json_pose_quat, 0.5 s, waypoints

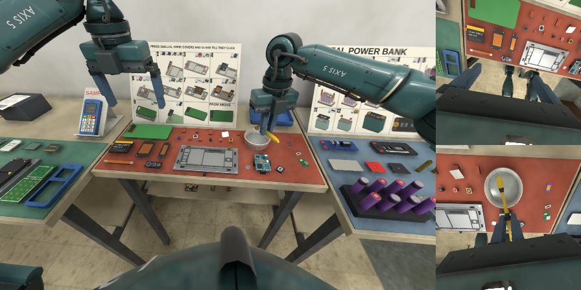R 507 -107 92, -5 -1 -100, 25 -97 0, 12. L 445 226 204, 0 0 -100, 0 -100 0, 110. Base. Camera 112 7 389, 73 6 -68, 8 -100 0
{"right": {"position": [0.507, -0.107, 0.092], "rotation": [0.002, 0.991, 0.127, -0.028], "gripper": 0.012}, "left": {"position": [0.445, 0.226, 0.204], "rotation": [0.000, 1.000, 0.000, 0.000], "gripper": 0.110}, "base": [0.000, 0.000, 0.000]}

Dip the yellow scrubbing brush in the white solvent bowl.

{"right": {"position": [0.507, -0.107, 0.061], "gripper": 0.000}}
